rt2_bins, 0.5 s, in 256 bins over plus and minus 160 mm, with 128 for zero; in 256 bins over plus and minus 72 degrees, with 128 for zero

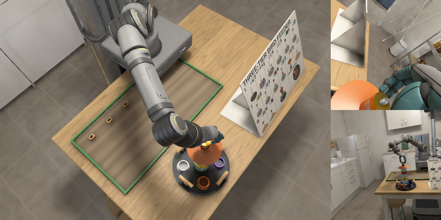R 526 -217 267, 0 0 -100, 57 82 0, 33, tips 13 17 104, 20 62 105, 5 62 105. Base. Camera 652 -477 1001, -35 32 -88, 76 64 -7

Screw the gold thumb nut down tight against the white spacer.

0 128 128 128 128 128 124 183 128 131 128 128 127 128 128 126 128 128 128 128
